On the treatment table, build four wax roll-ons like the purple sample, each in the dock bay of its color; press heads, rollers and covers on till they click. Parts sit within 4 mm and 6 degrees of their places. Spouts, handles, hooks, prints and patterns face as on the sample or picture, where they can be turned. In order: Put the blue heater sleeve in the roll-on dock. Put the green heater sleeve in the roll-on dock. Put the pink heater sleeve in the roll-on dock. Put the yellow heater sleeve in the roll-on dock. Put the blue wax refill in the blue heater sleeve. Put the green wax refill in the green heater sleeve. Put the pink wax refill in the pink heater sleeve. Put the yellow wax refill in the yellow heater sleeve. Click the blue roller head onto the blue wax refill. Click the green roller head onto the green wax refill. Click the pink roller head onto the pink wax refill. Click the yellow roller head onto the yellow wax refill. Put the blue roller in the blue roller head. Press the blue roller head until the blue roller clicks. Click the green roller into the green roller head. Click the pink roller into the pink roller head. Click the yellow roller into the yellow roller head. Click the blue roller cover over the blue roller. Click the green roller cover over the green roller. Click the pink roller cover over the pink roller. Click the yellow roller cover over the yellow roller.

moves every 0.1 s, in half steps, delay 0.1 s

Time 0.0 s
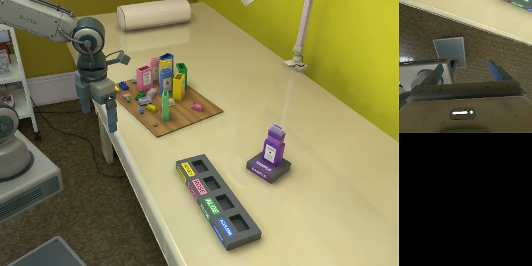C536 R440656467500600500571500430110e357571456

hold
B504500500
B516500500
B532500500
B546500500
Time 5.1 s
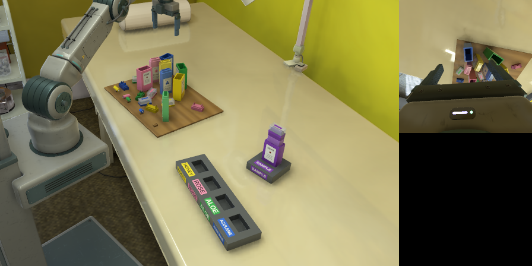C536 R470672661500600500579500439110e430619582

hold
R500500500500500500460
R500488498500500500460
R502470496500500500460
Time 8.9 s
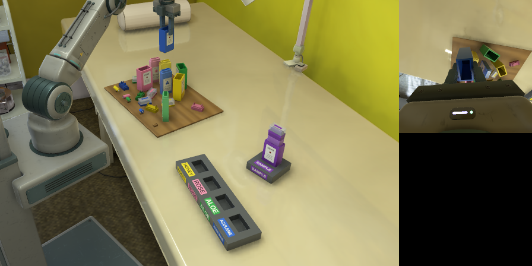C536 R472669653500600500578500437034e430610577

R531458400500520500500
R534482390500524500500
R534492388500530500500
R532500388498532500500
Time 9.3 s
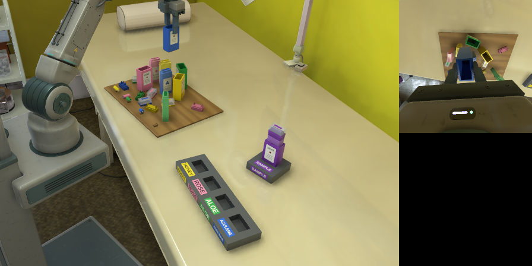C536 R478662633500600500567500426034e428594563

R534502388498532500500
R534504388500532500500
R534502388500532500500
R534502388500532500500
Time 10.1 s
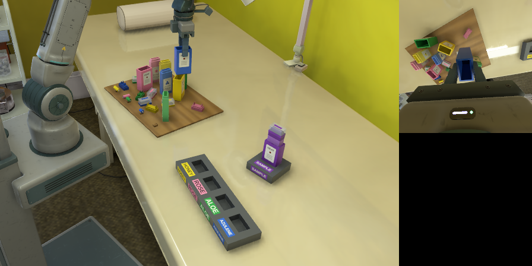C536 R492663586500600500527500404034e423579538

R534508390498532500500
R534508390498532500500
R534510388500532500500
R534510388500532500500
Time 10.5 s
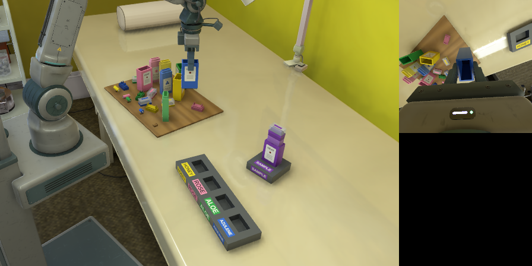C536 R499665563500600500504500400034e423576531

R532512388500530500500
R534514390498530500500
R534514390498532500500
R534514390500532500500
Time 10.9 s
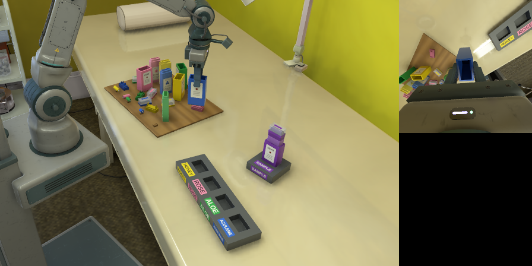C536 R505668540500600500482500402034e425575525

R532516390500532500500
R532516388500532500500
R534518390500532500500
R534518390498530500500
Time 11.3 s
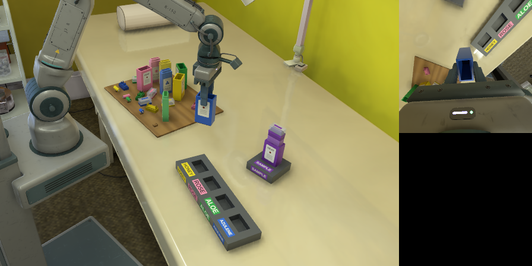C536 R511671520500600500462500408034e431577522

R532520390498530500500
R532520390500532498500
R532522390500532498500
R532522390500530500500
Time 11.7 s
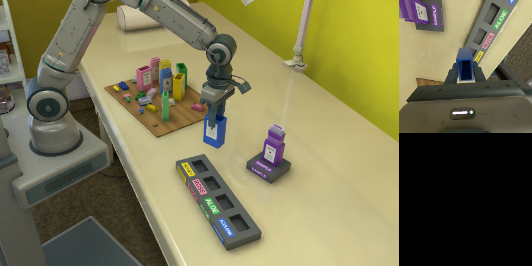C536 R519675494500600500440500420034e440581517

R535522392498530500500
R534522390498532500500
R532522390500532498500
R532522390500530498500
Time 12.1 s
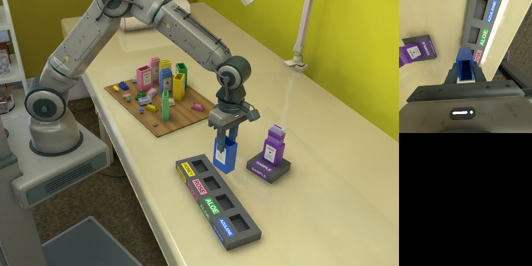C536 R526680471499600500423499436034e452588511

R532520390500528498500
R533522392500526500500
R531526396500522500500
R523530419498516500500
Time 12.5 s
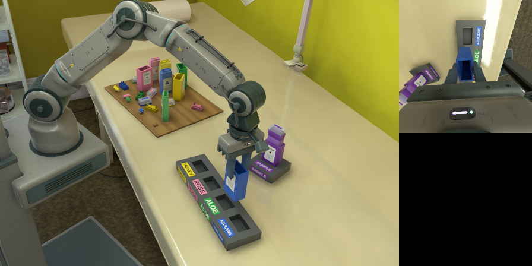C536 R532685448500600500412500452034e463599499

R516530448498510500500
R508518477
R503506492
R500500500500500498500
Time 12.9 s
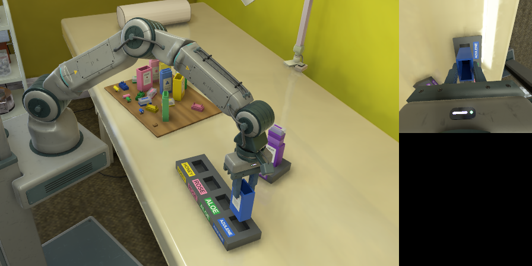C536 R535690439499600500409499458034e469608491

hold
hold
R500514498
R500528496
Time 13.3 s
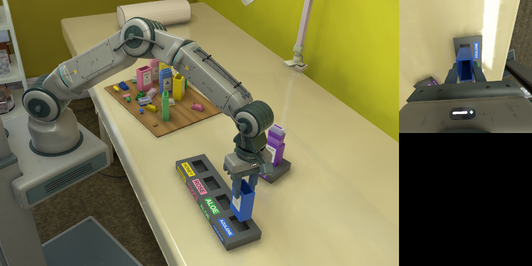C536 R535690439500600500409500458034e469607491

R500532496
R502526498
R500520500
R500518500
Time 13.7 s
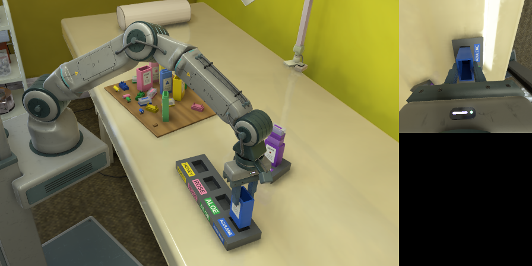C536 R536696438500600500409500458034e470610491

R500520500
R500524500
R500526500
R500522502
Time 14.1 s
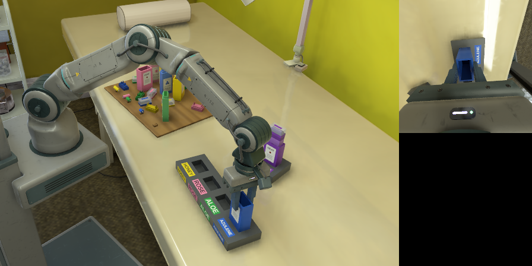C536 R536701438500600500409500458034e471611490

hold
R500502500
hold
hold
R500500500500500500517
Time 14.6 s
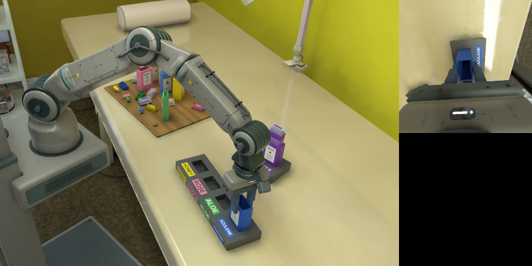C536 R535703438500600500409500458034e472612490

hold
hold
hold
R500496502
R500476502
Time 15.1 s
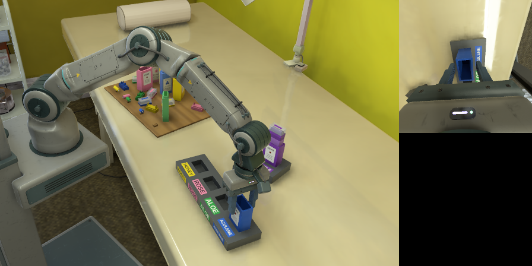C536 R535703438500600500409500458051e472612490

R498452504
R492432523
R487428548
R480450579500502500500
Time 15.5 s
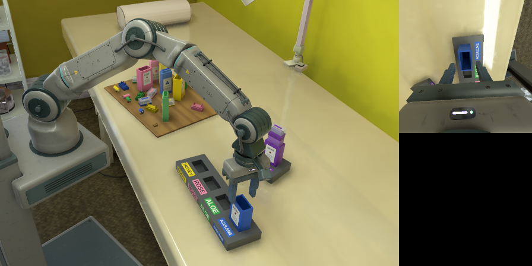C536 R535693441500600500409500458051e469608492

R475478601
R472498612
R472500614500502502500e466464572
R472500612
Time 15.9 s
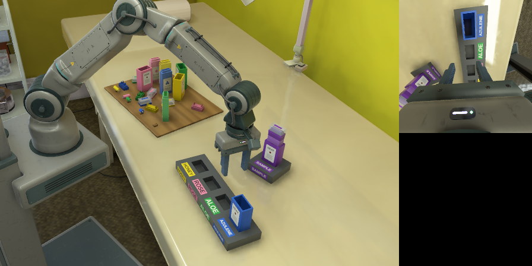C536 R530689462500600499409500459051e462597504

R474500611500502500500
R472500612500502500500
R472500612
R474500613502502500500
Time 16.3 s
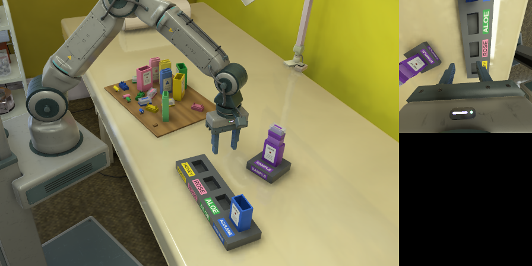C536 R524688485500600499408500460051e454591517

R474502611502502500500
R472502612500504500500
R472500612
R472500614
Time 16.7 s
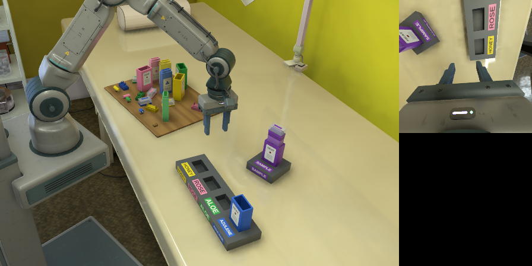C536 R519689508500600499407500462051e446587527

R474502611502502500500
R472502612
R472502612500502502500
R472502614500502502500
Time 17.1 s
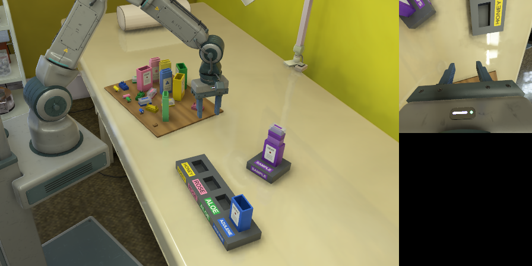C536 R513689531500600500407500463051e438585535

R474502613500502500500
R474502611502502500500
R472502612502502500500
R472502612500502500500
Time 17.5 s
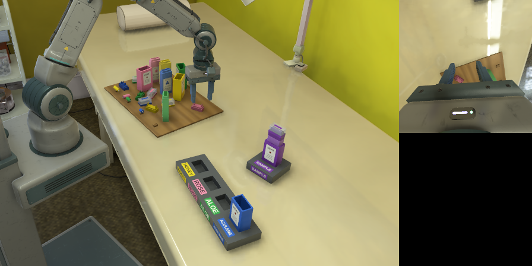C536 R508689555500600500406500465051e433585544

R472502612500502500500
R472502612
R474504611502502500500
R472504612
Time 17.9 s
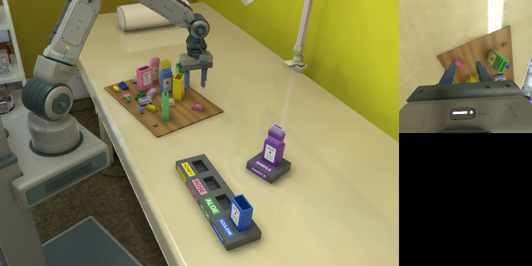C536 R502690578500600500406500466051e429588553

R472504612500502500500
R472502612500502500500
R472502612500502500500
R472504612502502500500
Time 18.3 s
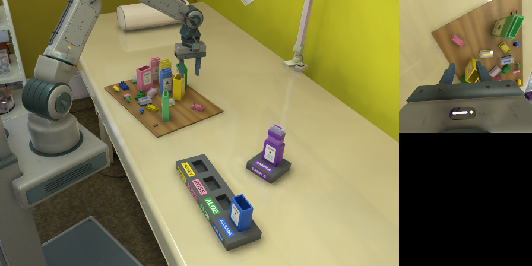C536 R496691601500600499405500468051e426593562

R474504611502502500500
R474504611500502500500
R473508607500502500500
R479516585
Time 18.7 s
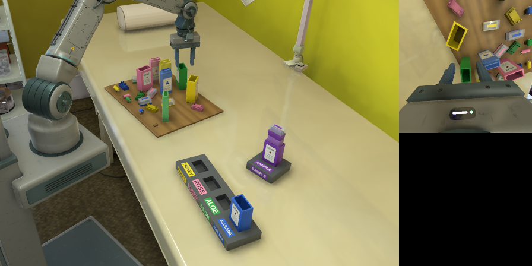C536 R491691624500600499405500469051e425602572

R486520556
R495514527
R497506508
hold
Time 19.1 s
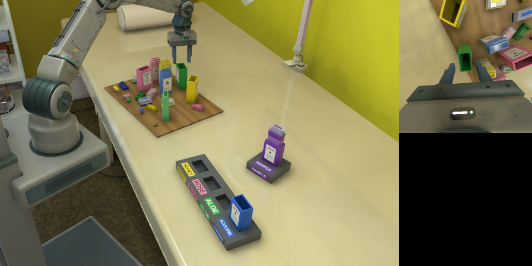C536 R488695635500600499405500469051e425610579

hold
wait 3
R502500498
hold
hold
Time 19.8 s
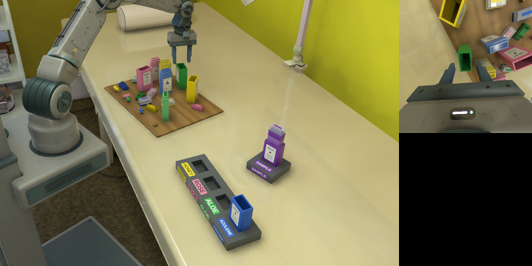C536 R488695634500600500405500469051e425610579

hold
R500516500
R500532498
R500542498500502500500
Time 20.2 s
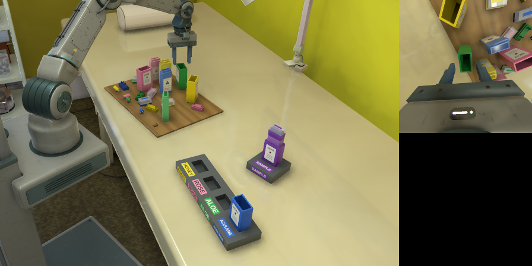C536 R489697634500600500405500469051e426610579

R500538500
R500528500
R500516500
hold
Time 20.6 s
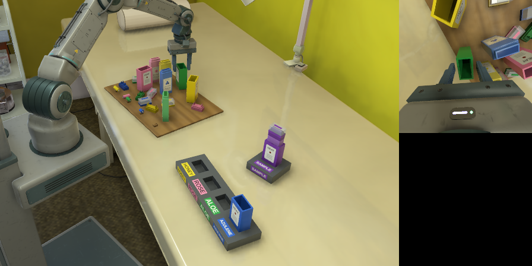C536 R489704634500600500405500470051e426612580

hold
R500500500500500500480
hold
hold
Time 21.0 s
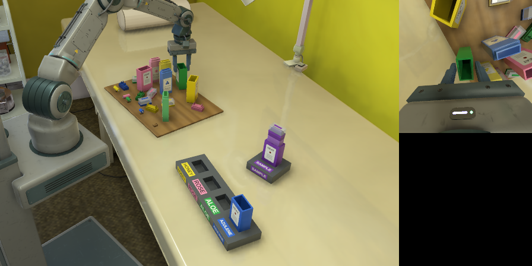C536 R489704634500600500405500470034e426613581

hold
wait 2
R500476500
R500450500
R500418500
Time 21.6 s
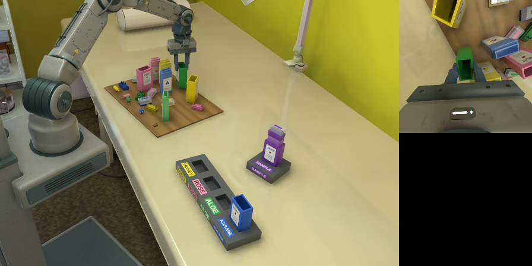C536 R489701634500600500405500470034e426612580

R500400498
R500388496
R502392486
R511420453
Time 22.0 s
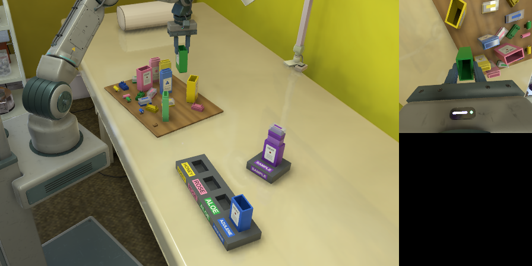C536 R488681634500600500405500470034e424606576

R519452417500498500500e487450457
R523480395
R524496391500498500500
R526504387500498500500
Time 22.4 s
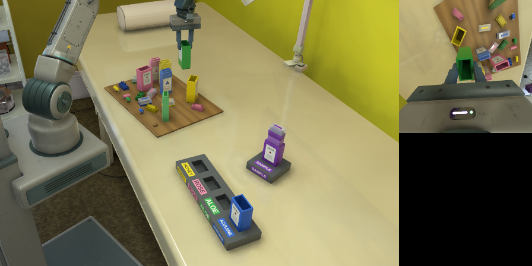C536 R492672617500600500405501469034e422596567

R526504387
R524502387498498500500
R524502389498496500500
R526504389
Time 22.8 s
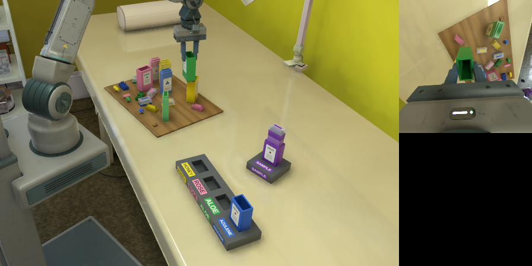C536 R497673593501600500405501468034e422588556

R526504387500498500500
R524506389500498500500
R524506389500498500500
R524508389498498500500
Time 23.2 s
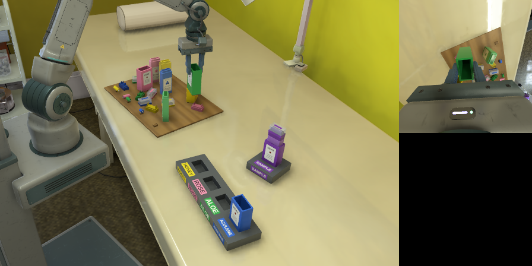C536 R502674570501600501406501466034e424583547

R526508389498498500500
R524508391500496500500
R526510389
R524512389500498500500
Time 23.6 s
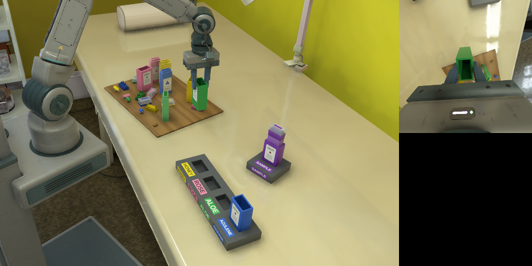C536 R507676547501600501407501464034e427580539

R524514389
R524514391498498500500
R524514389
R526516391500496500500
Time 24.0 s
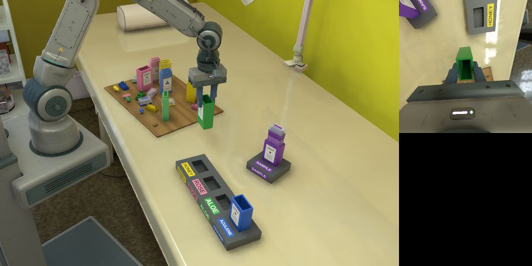C536 R512679524500600500407500463034e432581532

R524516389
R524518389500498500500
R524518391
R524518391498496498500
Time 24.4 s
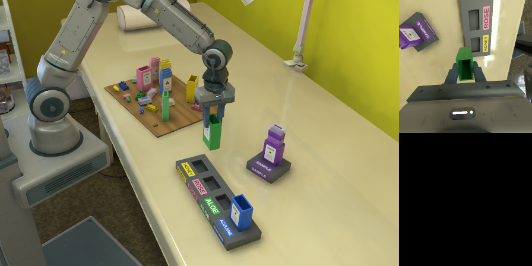C536 R517682501500600501408500461034e441583526

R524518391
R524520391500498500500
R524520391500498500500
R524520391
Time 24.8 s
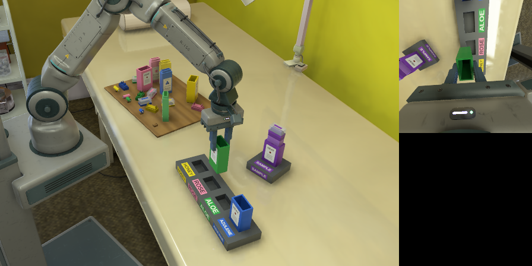C536 R522687479500600501409500459034e451588517

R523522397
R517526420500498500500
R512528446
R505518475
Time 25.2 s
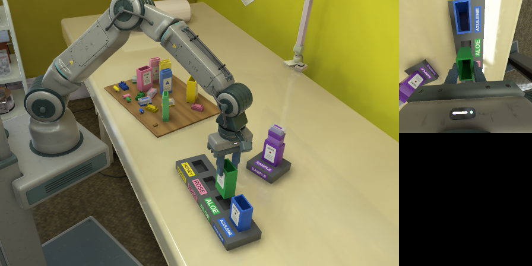C536 R526692460500600501409500458034e460596507

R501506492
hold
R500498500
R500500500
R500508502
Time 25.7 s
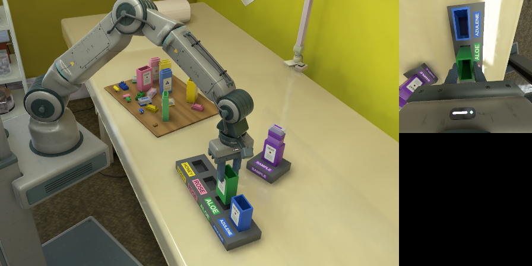C536 R527693457500600501409501458034e462598505

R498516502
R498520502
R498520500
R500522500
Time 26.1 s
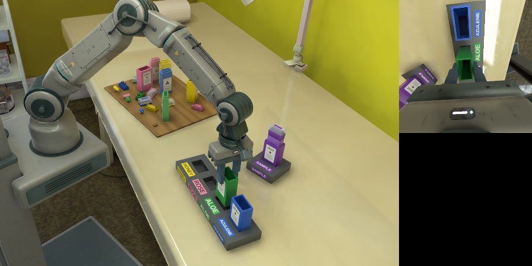C536 R526696458500600501409501458034e463598505

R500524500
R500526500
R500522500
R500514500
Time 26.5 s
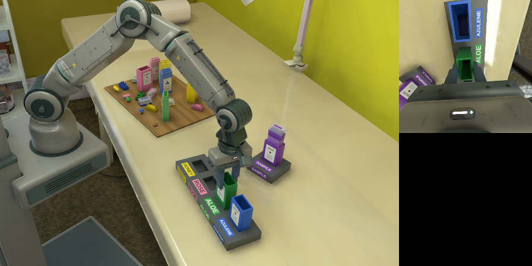C536 R526701458500600501409501458034e464600504

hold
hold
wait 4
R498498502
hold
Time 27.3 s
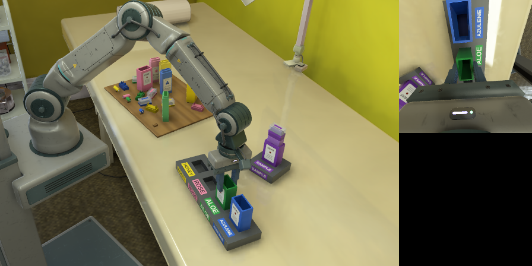C536 R526703458500600501409501458034e465601504

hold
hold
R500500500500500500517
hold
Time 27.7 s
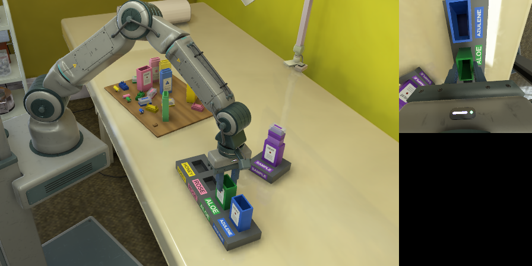C536 R526703458501600500409501458034e465601504

hold
hold
R500486500
R500462500
R490444519500496500500
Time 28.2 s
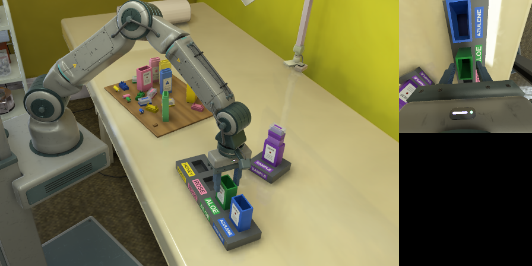C536 R526702458500600500409501458051e464600504

R475442549500490500500
R462456581500482500500
R456476597500474500500e443452550
R453494604500468500500
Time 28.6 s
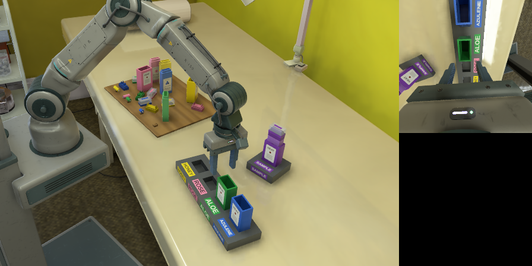C536 R523692464501600500411501454051e456592509

R451502606500466500500
R449502606500464500500
R449500608500464502500
R451500608498464502500
